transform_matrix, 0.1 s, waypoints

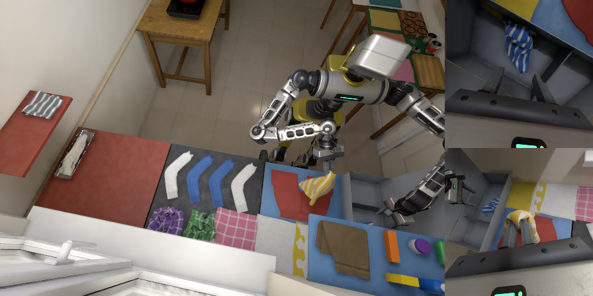R 434 -56 1106, 68 28 -68, 38 -93 -1, 10. L 565 250 962, 24 0 -97, -95 -18 -24, 60. Base. Camera 807 -481 1980, -43 -5 -90, -14 99 2
right matrix: 0.631 0.376 0.678 0.434 0.247 -0.927 0.284 -0.056 0.735 -0.011 -0.678 1.106; gripper: 0.010
left matrix: 0.179 -0.954 0.242 0.565 -0.983 -0.185 -0.003 0.250 0.048 -0.237 -0.970 0.962; gripper: 0.060
base: 0.000 0.000 0.000

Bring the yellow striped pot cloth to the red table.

right matrix: 0.631 0.376 0.678 0.434 0.247 -0.926 0.284 -0.056 0.735 -0.011 -0.678 1.106; gripper: 0.005
left matrix: 0.174 -0.954 0.245 0.565 -0.984 -0.180 -0.002 0.249 0.046 -0.241 -0.969 0.956; gripper: 0.069
